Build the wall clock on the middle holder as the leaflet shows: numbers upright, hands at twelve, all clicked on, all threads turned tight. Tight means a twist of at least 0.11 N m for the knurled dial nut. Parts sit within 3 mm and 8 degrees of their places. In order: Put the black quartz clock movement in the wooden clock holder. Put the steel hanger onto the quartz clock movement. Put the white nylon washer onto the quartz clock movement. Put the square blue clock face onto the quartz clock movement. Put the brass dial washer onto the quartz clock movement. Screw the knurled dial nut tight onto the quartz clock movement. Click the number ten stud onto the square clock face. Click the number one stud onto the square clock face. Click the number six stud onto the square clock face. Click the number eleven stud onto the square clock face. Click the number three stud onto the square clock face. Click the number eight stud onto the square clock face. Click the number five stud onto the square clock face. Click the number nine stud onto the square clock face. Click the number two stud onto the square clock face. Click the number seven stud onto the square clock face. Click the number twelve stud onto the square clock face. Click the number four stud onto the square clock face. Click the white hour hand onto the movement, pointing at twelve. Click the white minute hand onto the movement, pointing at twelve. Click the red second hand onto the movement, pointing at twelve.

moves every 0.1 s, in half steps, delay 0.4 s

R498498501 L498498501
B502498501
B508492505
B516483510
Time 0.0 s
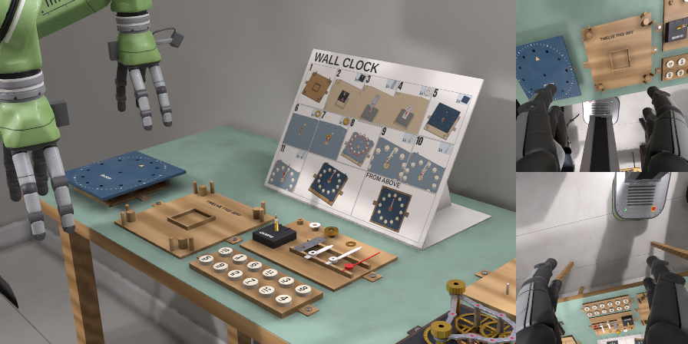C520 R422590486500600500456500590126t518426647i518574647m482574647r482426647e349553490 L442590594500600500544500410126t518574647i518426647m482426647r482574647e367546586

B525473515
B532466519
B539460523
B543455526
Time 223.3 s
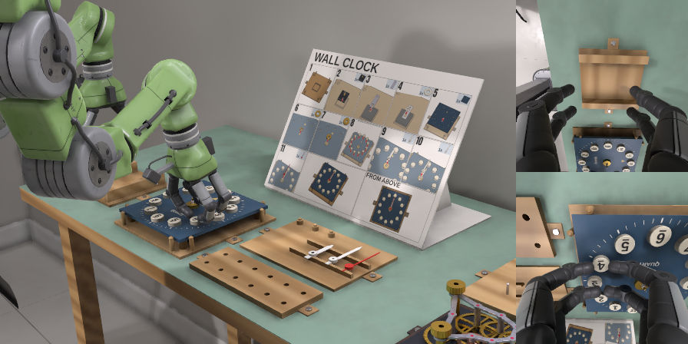C520 R468634570514598512434501575017t518483631i518516632m482510629r482491629e433577490 L416619633500600500577500564080t518548647i518452647m482452646r482548646e376579571

R499514495t499521485i500470477m500479484r500520484
R499524493500498500500t499524481i500466471m500476480r500524480
R498532492t500526481i500464470m500476480r500524480
R499534490500500500500t501526482
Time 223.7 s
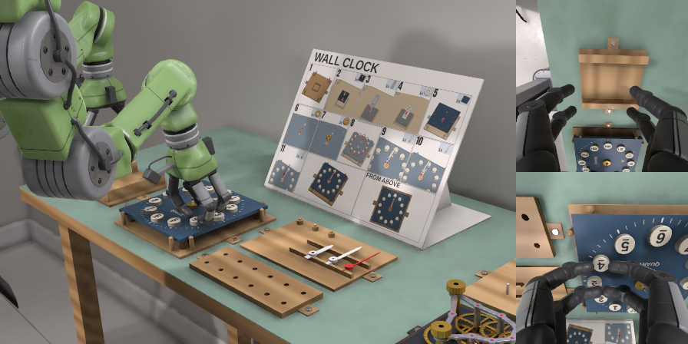C520 R468634570514598512434500575017t519483631i518516632m482508628r482492628e433577490 L416619633500600500577500564080t518548647i518452647m482452646r482548646e376579571

Rt499526482i500463471m500475479r500525480
Rt500526482i500462470m500474478r500525479
Rt500526481i500462469m500474477r500526478
hold
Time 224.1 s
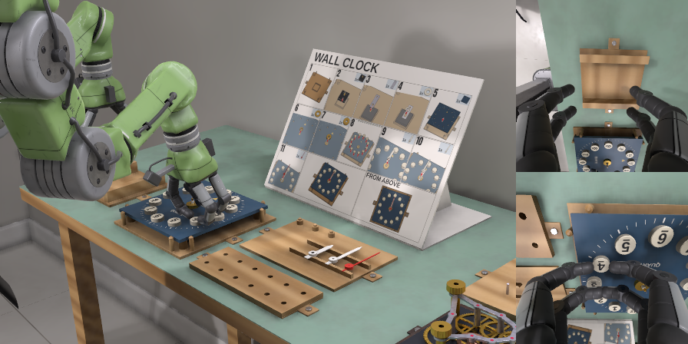C520 R468634570515598513433500574018t519483630i518517630m482506626r482494626e433577490 L416618632500600500577500564080t518548647i518452647m482452646r482548646e376579571

R498526492t500515491i500476487m500485489r500515489
R497516494t501500500i500499501m500499500r500501500
R499508495t500499500i500500501m500501500r500499500
R499500497t500499500i500501501
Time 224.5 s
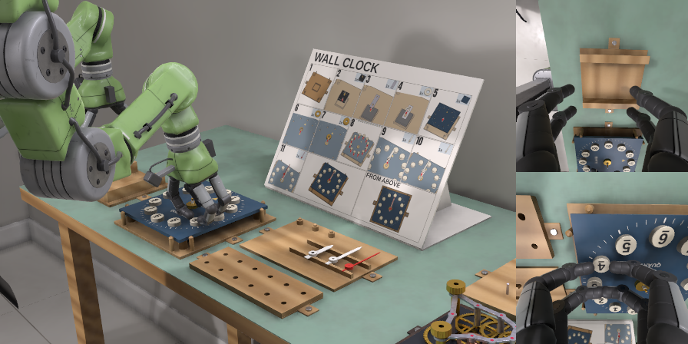C520 R468635570514598513434499575017t518483630i518517630m482506627r482495627e433577490 L416619632500600500577500564080t518548647i518452647m482452646r482548646e376579571

R499496497t500498500i500503501m500502499r500498499
R499494497t500497500i500504501m500502500r500498500
R499482497t500497500i500506500m500509501r500491501
R499462497500500500500t500499501i500503500m500510503r500490503
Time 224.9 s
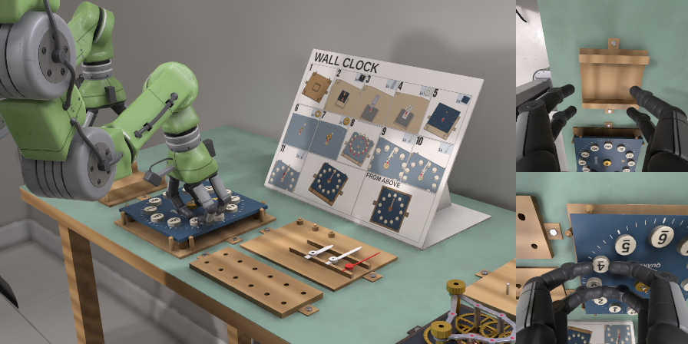C520 R468635570514598513434500575018t519482629i518516630m482507628r482494627e433577490 L416619633500600500577500564080t518548647i518452647m482452646r482548646e376579571

R520458486496500502500t500501501i500500499r500491503
R558470464494502506500i500498500m500505502
R588486447492502509500r500497501
R599496439492502509500t500501500
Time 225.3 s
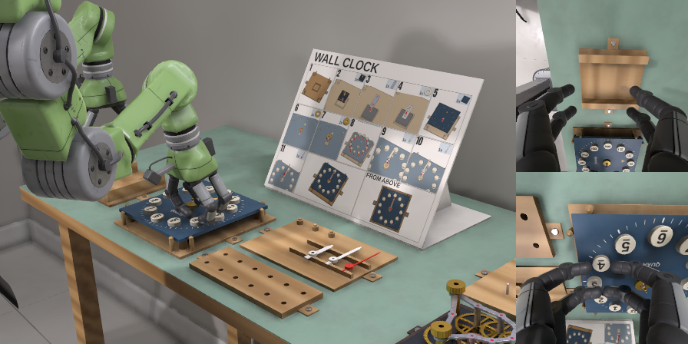C520 R468633570514598513434500575024t519479629i518520631m482510628r482491627e433577490 L416619633500600500577500564080t518548647i518452647m482452646r482548646e376579571

R602498438491502508500i500499500m500501500
R600500437492502507500
R599498439492502507500
R597500438492502507500
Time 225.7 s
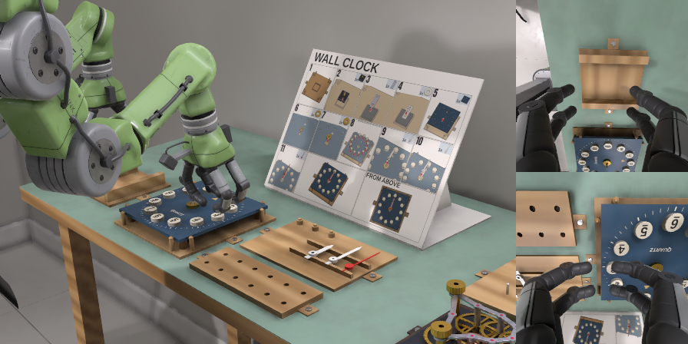C520 R478627564510599509434500575023t519480630i518520631m482518630r482482630e435576491 L416619633500600500577500564080t518548647i518452647m482452646r482548646e376579571

R596506440492502507500
R589520445491502508500
R567530460492500507500
R533538478495500504500
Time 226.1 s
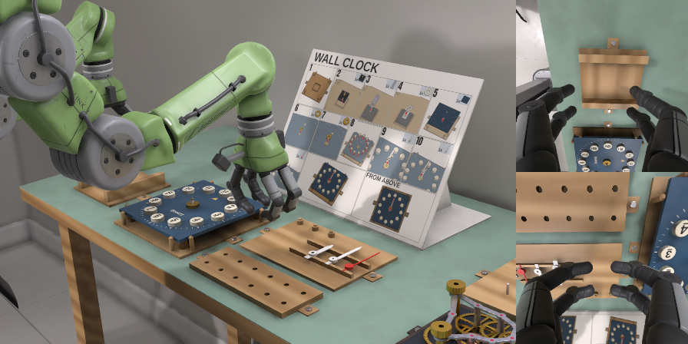C520 R501627550503600503435500576022t519481630i518519631m482519630r482481630e445573495 L416619633500600500577500564080t518548647i518452647m482452646r482548646e376579571

R507538492496502502500
R497528498
R497516501
R497510501
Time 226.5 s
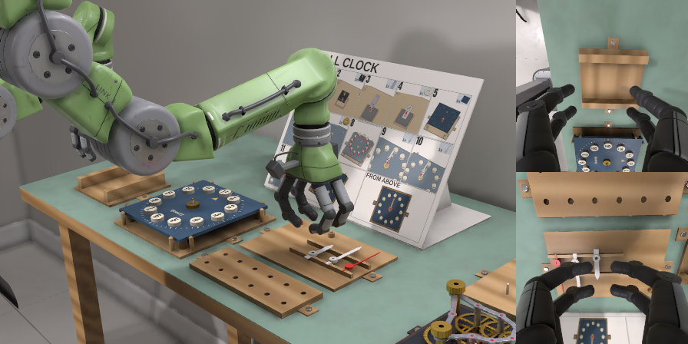C520 R516631541498600498436500577022t519481630i518519631m482519630r482481630e454571498 L416619633500600500577500564080t518548647i518452647m482452646r482548646e376579571

hold
hold
hold
R498508499
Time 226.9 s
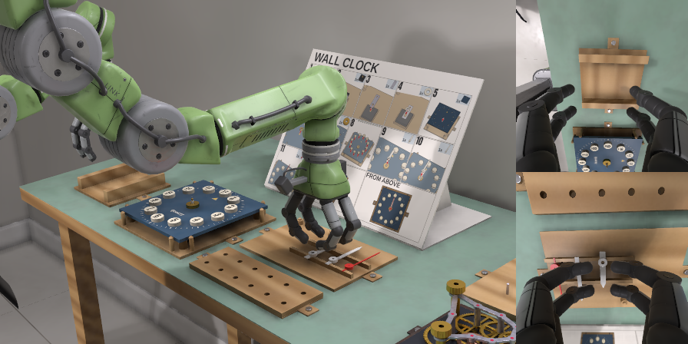C520 R517637540496600497436500577022t519481630i518519631m482519630r482481630e456571499 L416619633500600500577500564080t518548647i518452647m482452646r482548646e376579571

R498516499
R498518499
R498510499
R498504499
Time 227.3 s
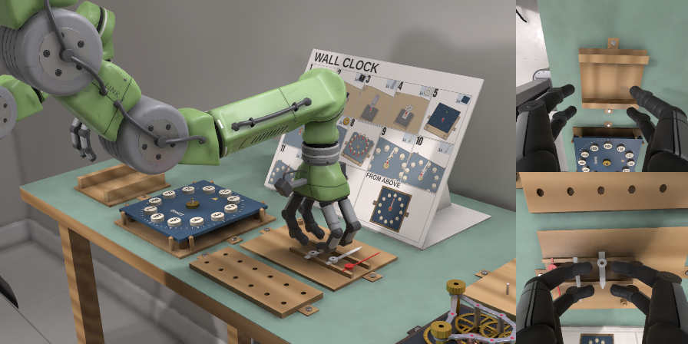C520 R517638541496600497436500577022t519481630i518519631m482519630r482481630e456571499 L416619633500600500577500564080t518548647i518452647m482452646r482548646e376579571

hold
hold
Rt500505500i500495500m500496500r500505500
hold
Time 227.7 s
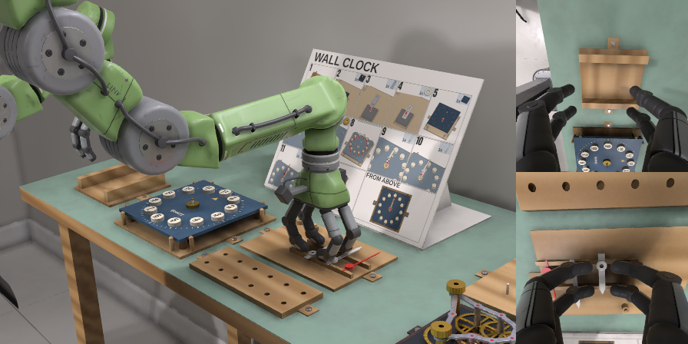C520 R517641541497600497436500577022t519481630i518519631m482519630r482481630e456572499 L416619633500600500577500564080t518548647i518452647m482452646r482548646e376579571

R499500497i500495500m500496500
Rt500503500i500495500m500496500r500504500
Rt500503500i500495500m500496500r500504500
Ri500495500m500496501r500504501
Rt500498500i500500499m500496501r500504501
Rm500496501r500505501
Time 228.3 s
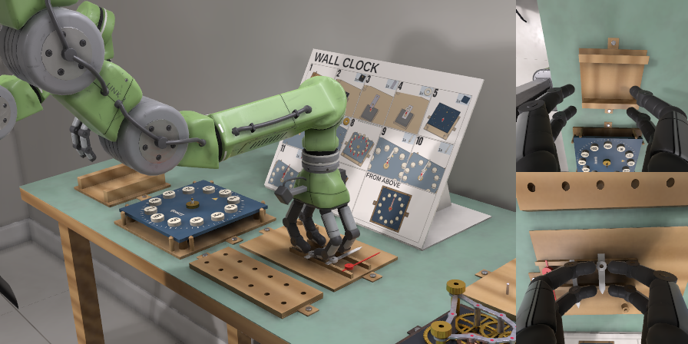C520 R517641541497600497436500577013t519486630i518515631m482515630r482485630e456572499 L416619633500600500577500564080t518548647i518452647m482452646r482548646e376579571

Ri500500499m500495500r500505500
Rt500501500i500499500m500499499r500501499
Rt500504499i500495499m500496497r500504497
Rt500506497i500492496m500493495r500507495
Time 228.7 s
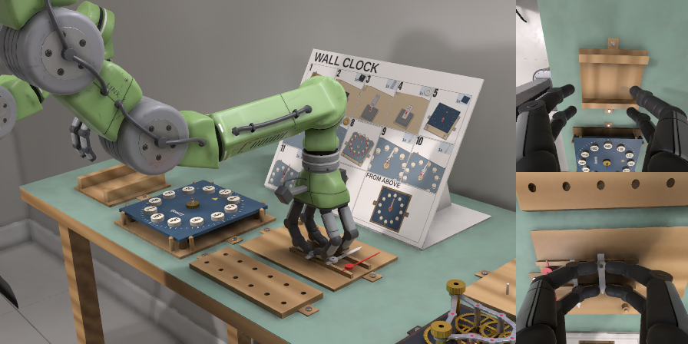C520 R517641541497600497436500577009t519487631i518512631m482511631r482489631e456572499 L416619633500600500577500564080t518548647i518452647m482452646r482548646e376579571

Rt500505497i500492496m500491495r500509495
hold
R498494499
R498484499
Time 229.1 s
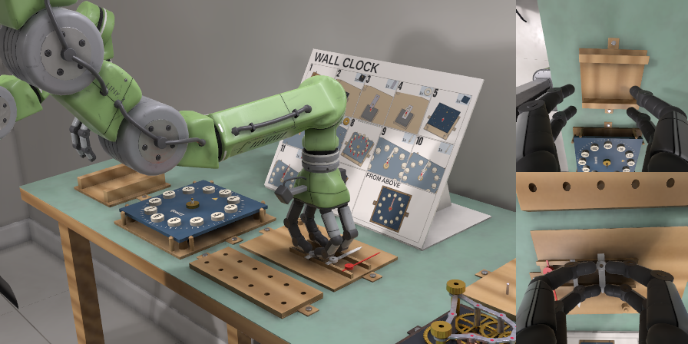C520 R517641541497600497436500577009t519486630i518512630m482510631r482490631e456572499 L416619633500600500577500564080t518548647i518452647m482452646r482548646e376579571

R496462502
R493438505
R473434524
R444454549
R421478570
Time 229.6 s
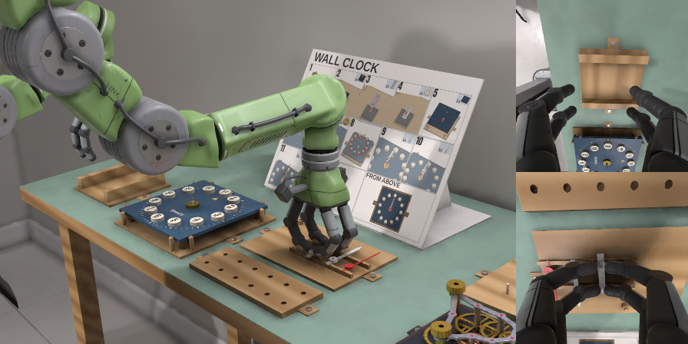C520 R517639541496600497436500577008t519487630i518511630m482510631r482490631e456572499 L416619633500600500577500564080t518548647i518452647m482452646r482548646e376579571

R413492579
R413498579
R414498578
R414498578
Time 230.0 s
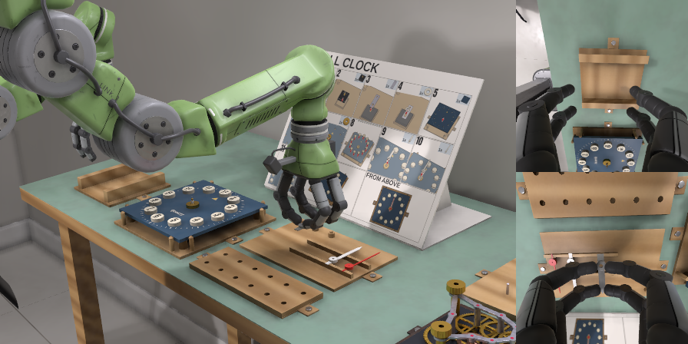C520 R512628546497600497436500577008t519487630i518511630m482510631r482490631e453571500 L416619632500600500577500564080t518548647i518452647m482452646r482548646e376579571

R414500578
R414500578
R415498576
R424498569
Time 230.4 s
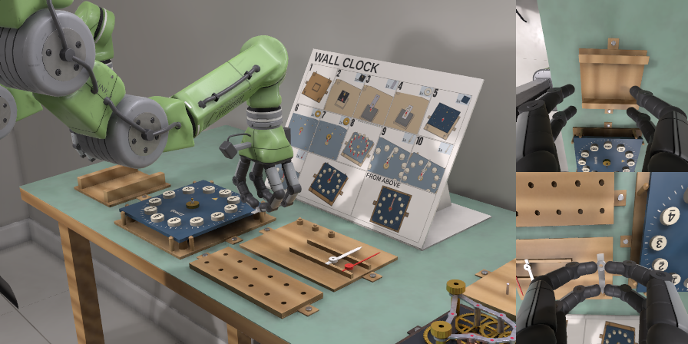C520 R494627562497600496436501577008t519487630i518511630m482510631r482490631e448571504 L416619633500600500577500564080t518548647i518452647m482452646r482548646e376579571

R435498557
R450500543
R467500530
R479504516
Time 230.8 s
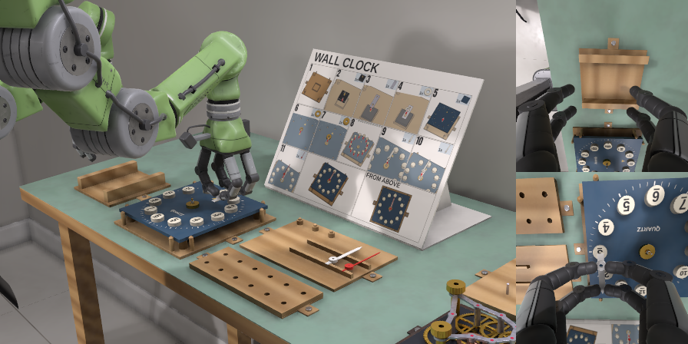C520 R476628578497600496436501577008t519487630i518511630m482510631r482490631e444570511 L416619633500600500577500564080t518548647i518452647m482452646r482548646e376579571

R493508505
R499510497
R500508496
hold
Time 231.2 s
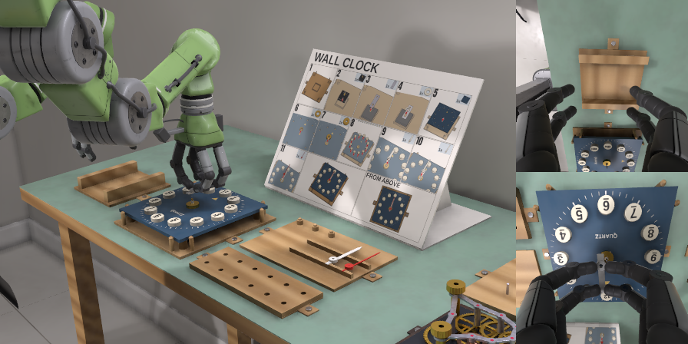C520 R465628588497600496436501577008t519487630i518511630m482510631r482490631e442568518 L416619633500600500577500564080t518548647i518452647m482452646r482548646e376579571

hold
R501498498
hold
hold
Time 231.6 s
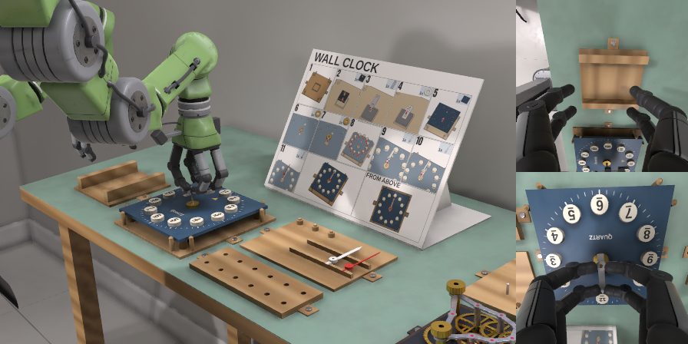C520 R464630589497600497436500577008t519487630i518511630m482510631r482490631e442568518 L416619633500600500577500564080t518548647i518452647m482452646r482548646e376579571

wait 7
R500500496500504500500
R500502496500506500500
R500504496
R499504497
R499506497
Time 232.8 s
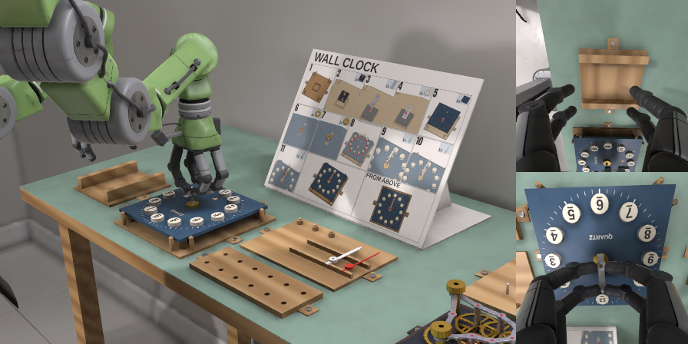C520 R465630589497600497436500577008t519487630i518511630m482510631r482490631e442568518 L416619633500600500577500564080t518548647i518452647m482452646r482548646e376579571

R499506497
R499506497
R499504497
R499504497
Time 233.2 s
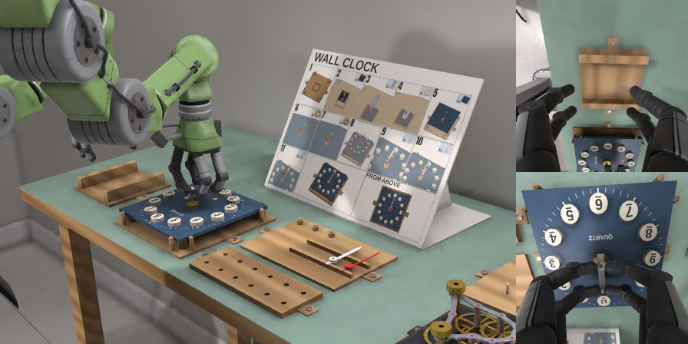C520 R465631589496600497438500579008t519487630i518511630m482510631r482490631e442569518 L416619633500600500577500564080t518548647i518452647m482452646r482548646e376579571

R499504497
R499504497
R501504498
R501504498
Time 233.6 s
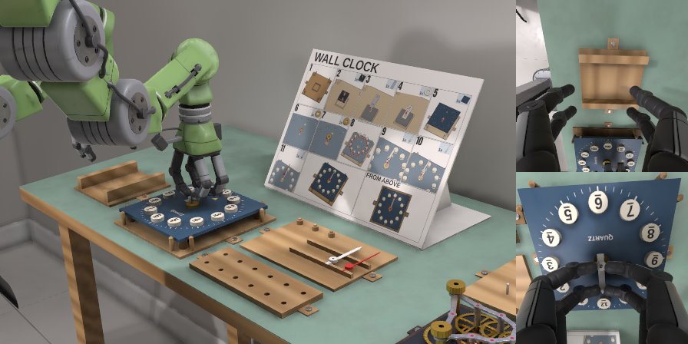C520 R465632589496600497438500579008t519487630i518511630m482510631r482490631e442569518 L416619633500600500577500564080t518548647i518452647m482452646r482548646e376579571

R499504497
R499502497
hold
hold
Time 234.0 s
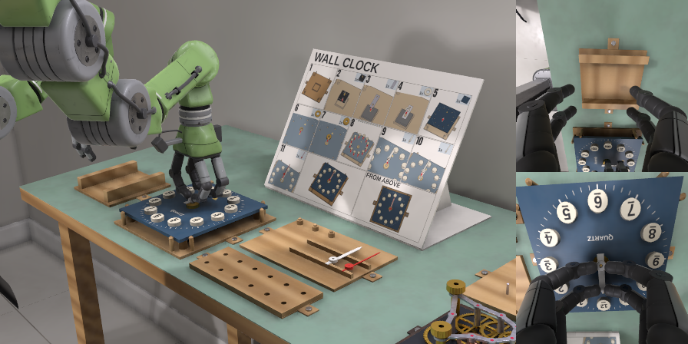C520 R465633589496600497438500579008t519487630i518512630m482510631r482490631e442569518 L416619633500600500577500564080t518548647i518452647m482452646r482548646e376579571

R499504497t500505497i500490494m500490494r500511493
R499510497503500499500t500507497i500488493m500488493r500513492
R499514497m500488492
R500518496501500498500t500507497
Rt500508496
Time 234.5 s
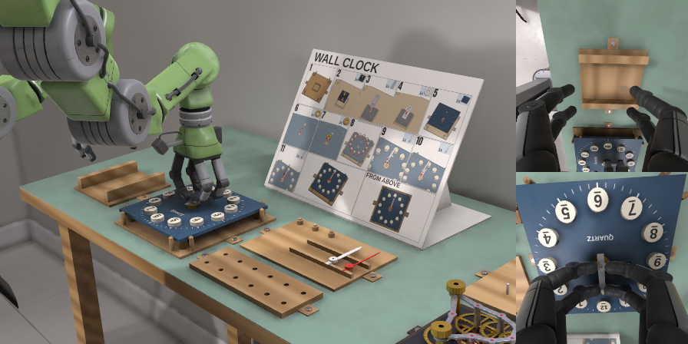C520 R465634589496600497438500579008t519487630i518512630m482510631r482490631e442569518 L416619633500600500577500564080t518548647i518452647m482452646r482548646e376579571

hold
hold
R500510496t500504499i500494498m500493497r500507497
R500506496t500500501i500499500m500499500r500501500
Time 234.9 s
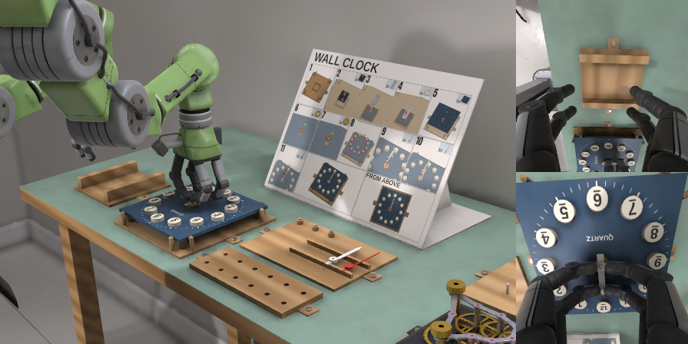C520 R465634589497600498438500579008t519487629i518512629m482510631r482490631e442569518 L416618632500600500577500564080t518548647i518452647m482452646r482548646e376579571

R499502497499502502500t500499500i500501500m500501500r500499500
Rt500498500i500502500m500502500r500498500
R499500497t500497500i500503500m500503500r500497500
R500498496t500496500i500504500m500504500r500496500
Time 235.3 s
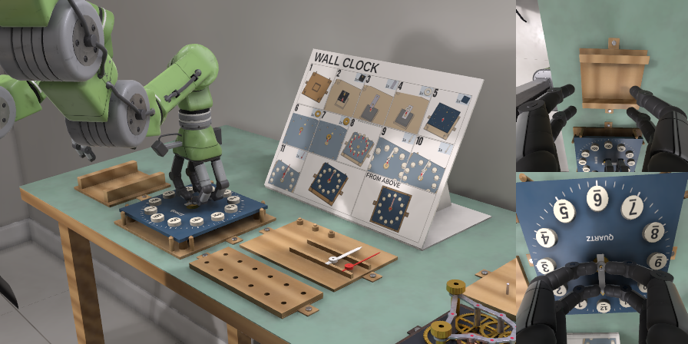C520 R465635589497600498438500579009t519487629i518512629m482510631r482490631e442569518 L416619632500600500577500564080t518548647i518452647m482452646r482548646e376579571

Rt500495501i500505501m500508500r500492500
R499492497t500497501
R499472497i500503501m500505500
R505456491500498500500
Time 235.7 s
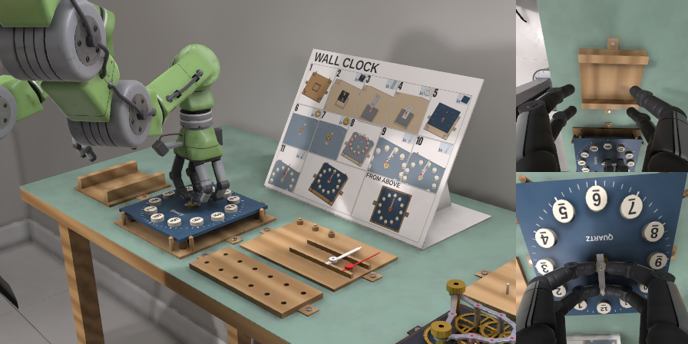C520 R465635589496600497439500579012t519485629i518513629m482511631r482489631e442569518 L416619633500600500577500564080t518548647i518452647m482452646r482548646e376579571

R532460468
R562476439
R581490422
R586498418
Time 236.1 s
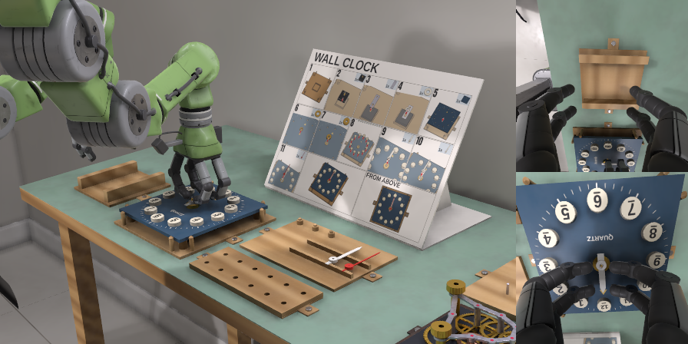C520 R465633589496600497439500579020t519481630i518518630m482519631r482482631e442569517 L416619633500600500577500564080t518548647i518452647m482452646r482548646e376579571

R586500418498498499500
R585500420
R584500421
R585500420
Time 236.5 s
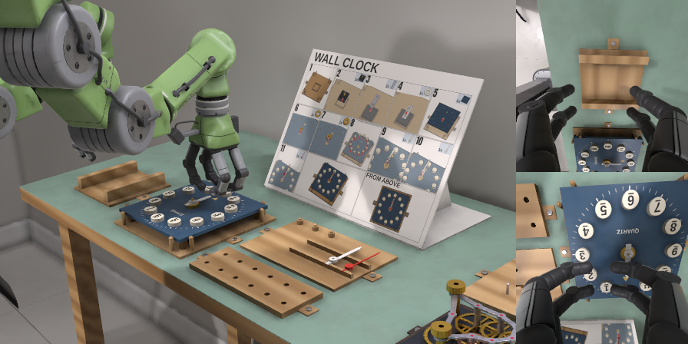C520 R475627579496600498438499579021t519481630i518518630m482519631r482481631e444570511 L416619633500600500577500564080t518548647i518452647m482452646r482548646e376579571

R587498421
R585498420498498499500
R585500420
R584502421
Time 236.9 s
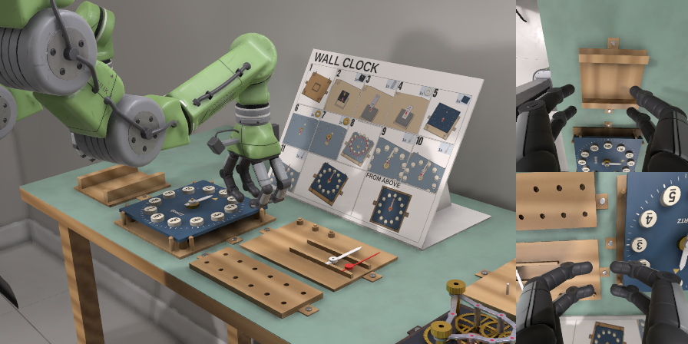C520 R493627563496600498438499578021t519481630i518518630m482519631r482481631e448571504 L416619633500600500577500564080t518548647i518452647m482452646r482548646e376579571

R579512426
R567524435
R542536459
R516540484500498500500
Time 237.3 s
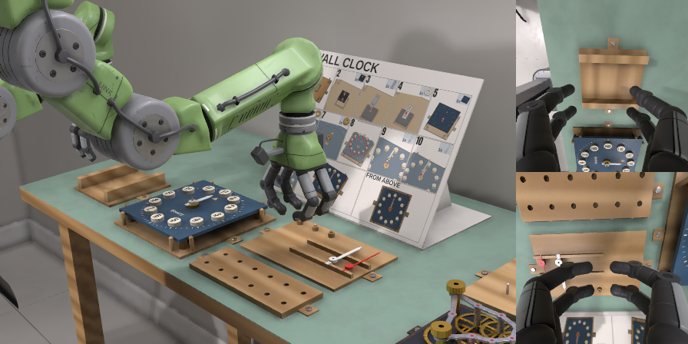C520 R511627547496600497437499578021t519481630i518518630m482519631r482481631e453570500 L416619633500600500577500564080t518548647i518452647m482452646r482548646e376579571

R499532497
R497520501
R497512501499500497500
R498508499
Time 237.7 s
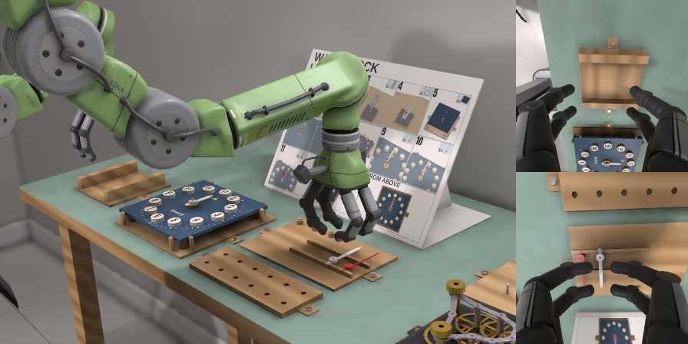C520 R525632534496600497437499578021t519481630i518518630m482519631r482481631e460569498 L416619633500600500577500564080t518548647i518452647m482452646r482548646e376579571

hold
hold
hold
hold
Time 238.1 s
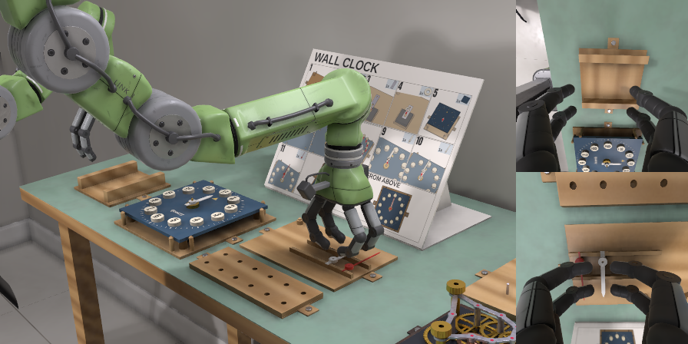C520 R525637534496600497436500577021t519481630i518518630m482519631r482481631e460570498 L416619633500600500577500564080t518548647i518452647m482452646r482548646e376579571

hold
R497498501
hold
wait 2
R498508499
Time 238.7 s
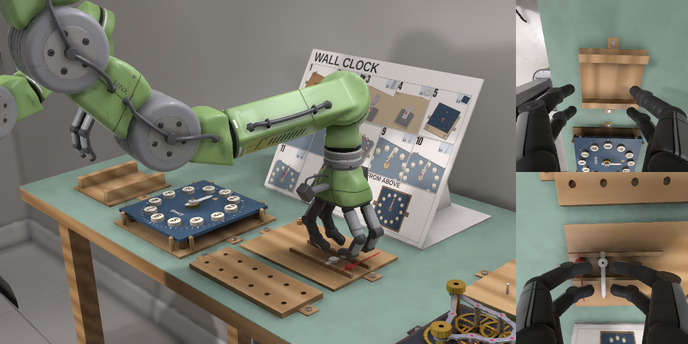C520 R525638534496600497436500577021t519481630i518518630m482519631r482481631e460570498 L416619633500600500577500564080t518548647i518452647m482452646r482548646e376579571

R498516499
R498516499
R498510499
R498504499
hold
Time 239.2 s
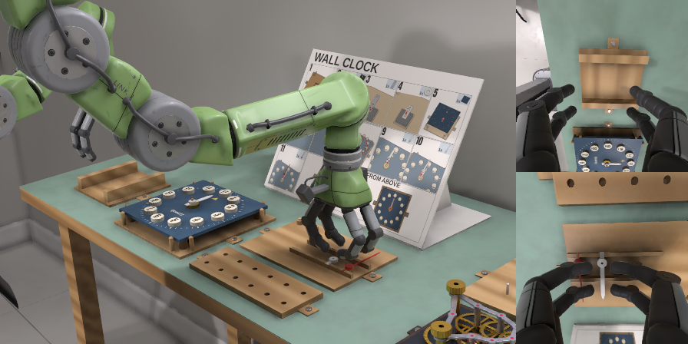C520 R525639534496600497436500577021t519481630i518518630m482519631r482481631e460570498 L416619633500600500577500564080t518548647i518452647m482452646r482548646e376579571

hold
hold
Rt500506500i500496500m500495500r500505500
hold
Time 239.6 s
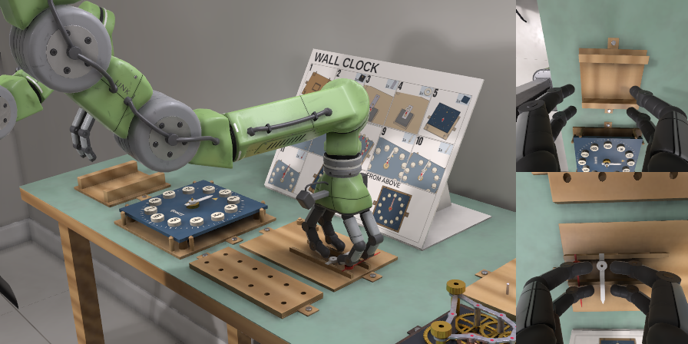C520 R525641534496600497436500577021t519481630i518518630m482519631r482481631e460570498 L416619633500600500577500564080t518548647i518452647m482452646r482548646e376579571

Ri500495500m500495500r500505500
Rt500503500i500495500m500495500r500505500
Ri500495500m500495500r500505500
Rt500502500i500495500m500495500r500505500
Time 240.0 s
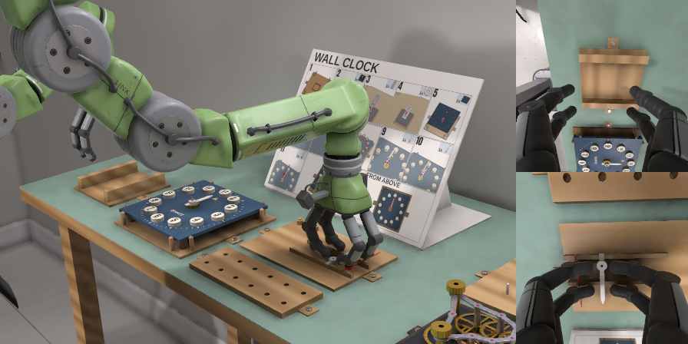C520 R525641534496600497436500577017t519484630i518517630m482517631r482483631e460570498 L416619633500600500577500564080t518548647i518452647m482452646r482548646e376579571

Rt500498500i500501500m500495500r500505500
Ri500501500m500495500r500505500
Rm500495500r500505500
Rt500502500i500497499m500498499r500502499
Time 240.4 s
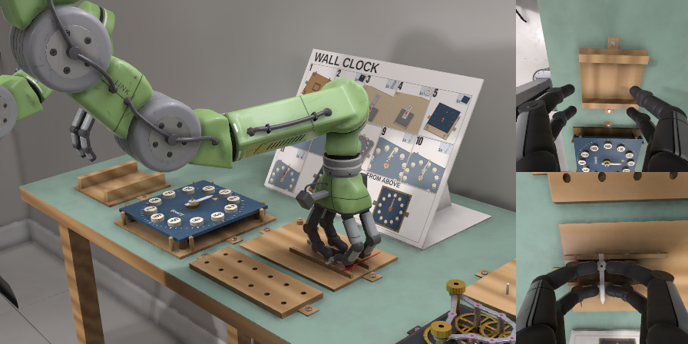C520 R525641534496600497436500577009t519487631i518512631m482511631r482489631e460570498 L416619633500600500577500564080t518548647i518452647m482452646r482548646e376579571

Rt500504498i500494497m500495496r500505496
Rt500506497i500491495m500492494r500508494
Rt500505497
R498500499
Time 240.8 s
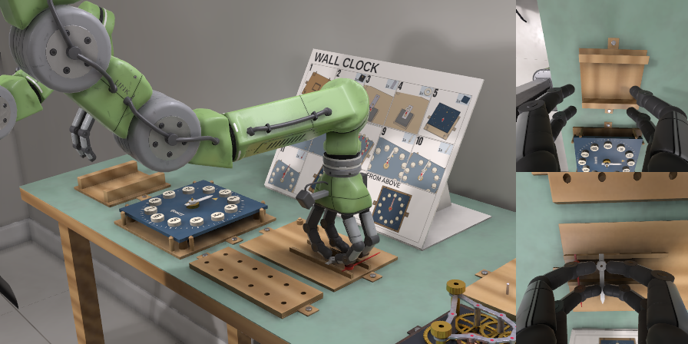C520 R525640534496600497436500577011t519485630i518513631m482509632r482491632e460570498 L416619633500600500577500564080t518548647i518452647m482452646r482548646e376579571

R498494499
R498482499
R497462501
R493438505
R474436522
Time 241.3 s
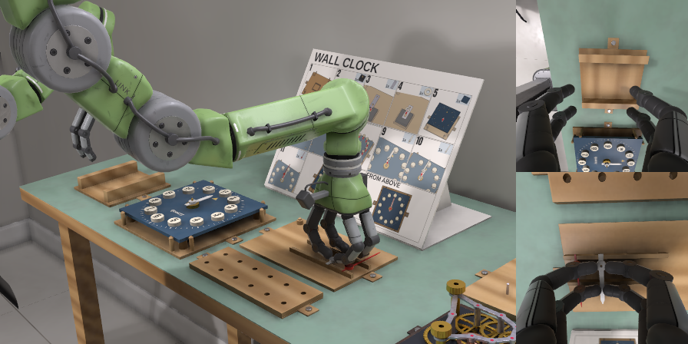C520 R525641534496600497436500577008t519487630i518512630m482508631r482491631e460570498 L416619633500600500577500564080t518548647i518452647m482452646r482548646e376579571

R444452549
R424476569
R415490576
R414498578
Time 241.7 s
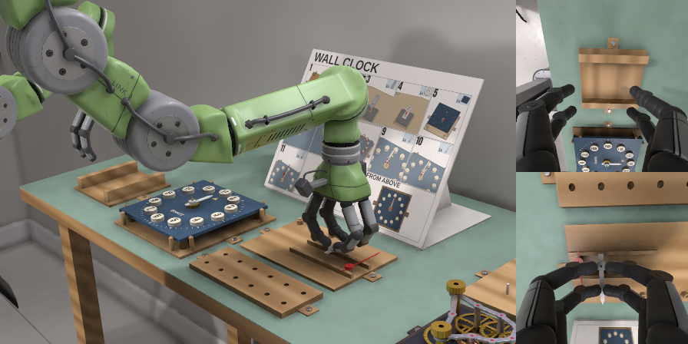C520 R524634535496600497436500577008t519487630i518512630m482508631r482491631e459570498 L416619633500600500577500564080t518548647i518452647m482452646r482548646e376579571

R412500577
R414500578
R415498576
R415498576
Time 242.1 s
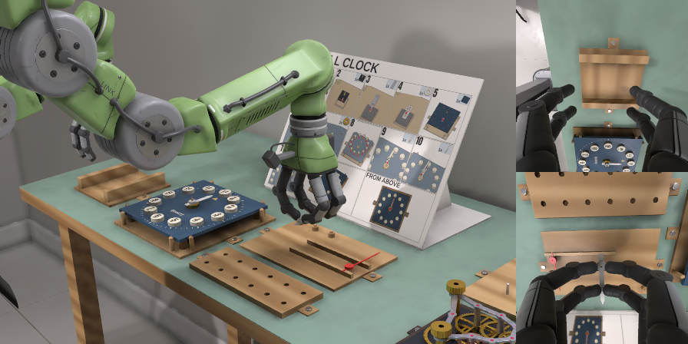C520 R511627547497600497436501577008t519487630i518512630m482508631r482491631e453570500 L416619633500600500577500564080t518548647i518452647m482452646r482548646e376579571

R415500576
R415500576
R415498576
R423498567
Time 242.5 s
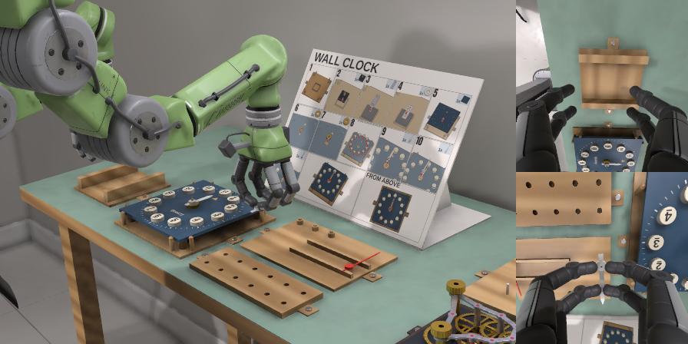C520 R493627563497600496436501577008t519487630i518512630m482508631r482491631e448571505 L416619633500600500577500564080t518548647i518452647m482452646r482548646e376579571

R439498555
R454500540
R468500528
R480504514
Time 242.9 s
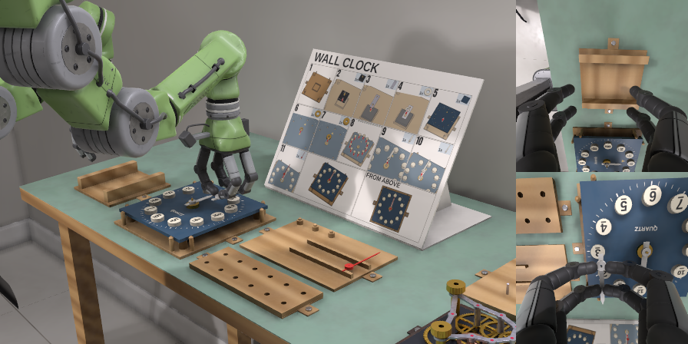C520 R476628579497600496436501577008t519487630i518512630m482508631r482491631e444570512 L416619633500600500577500564080t518548647i518452647m482452646r482548646e376579571

R494508503
R498508499
R499506497
R499504497
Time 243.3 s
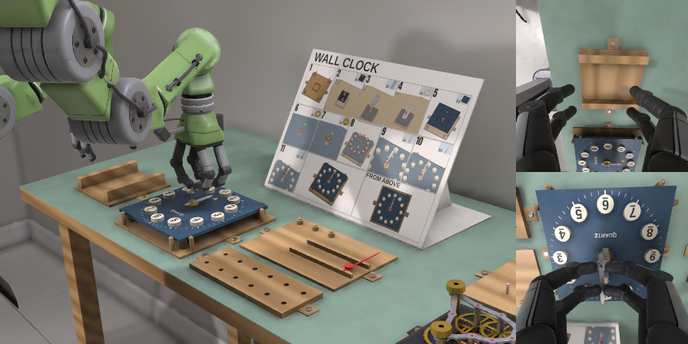C520 R465628589497600496436501577008t519487630i518512630m482508631r482491631e442568518 L416619633500600500577500564080t518548647i518452647m482452646r482548646e376579571

hold
hold
hold
hold
